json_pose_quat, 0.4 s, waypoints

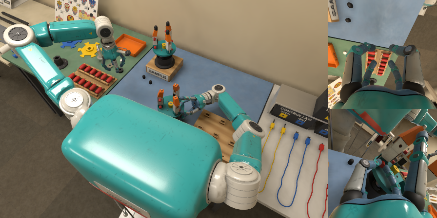R 348 19 119, -82 58 1, 58 82 -4, 8, tips 0 -11 123, 85 0 118, 0 10 123, -84 0 118. L 368 384 224, 0 0 -100, -60 -80 0, 44, tips 0 29 123, 29 0 123, 0 -29 123, -29 0 123. Base. Camera -176 -183 932, 50 28 -82, 46 -89 -2
{"right": {"position": [0.348, 0.019, 0.119], "rotation": [0.681, -0.227, -0.666, -0.203], "gripper": 0.008, "thumb": [0.000, -0.011, 0.123], "index": [0.085, 0.000, 0.118], "middle": [0.000, 0.010, 0.123], "ring": [-0.084, 0.000, 0.118]}, "left": {"position": [0.368, 0.384, 0.224], "rotation": [0.001, -0.949, 0.315, -0.001], "gripper": 0.044, "thumb": [0.000, 0.029, 0.123], "index": [0.029, 0.000, 0.123], "middle": [0.000, -0.029, 0.123], "ring": [-0.029, 0.000, 0.123]}, "base": [0.000, 0.000, 0.000]}

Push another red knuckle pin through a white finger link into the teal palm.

{"right": {"position": [0.346, 0.021, 0.119], "rotation": [0.681, -0.226, -0.666, -0.203], "gripper": 0.000, "thumb": [0.000, -0.003, 0.118], "index": [0.086, 0.000, 0.117], "middle": [0.000, -0.003, 0.116], "ring": [-0.085, 0.000, 0.118]}}
